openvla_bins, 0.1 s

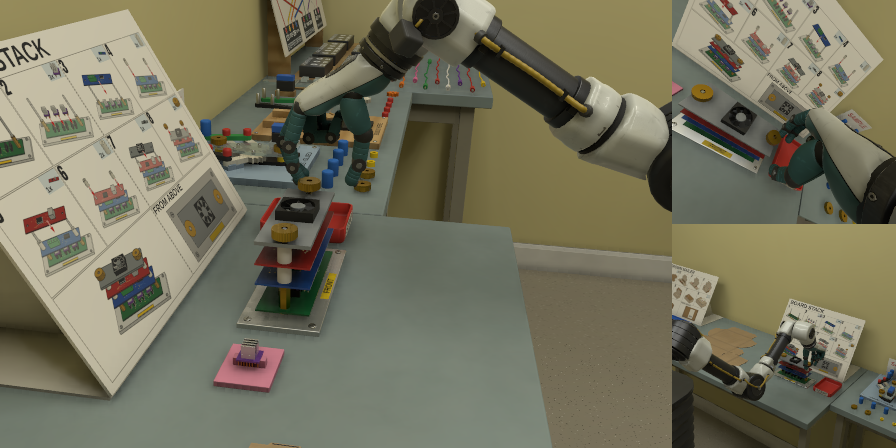R -11 -59 802, -3 92 40, -99 -9 13, 44, tips 15 17 124, 24 77 126, 6 76 125, -10 40 66, -22 39 60. Base. Camera 372, 3 -92 -40

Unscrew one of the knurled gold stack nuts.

128 130 124 128 128 128 115 128 128 128 128 128 128 128 128 128 128 128 128 128 128 128 128 128 128
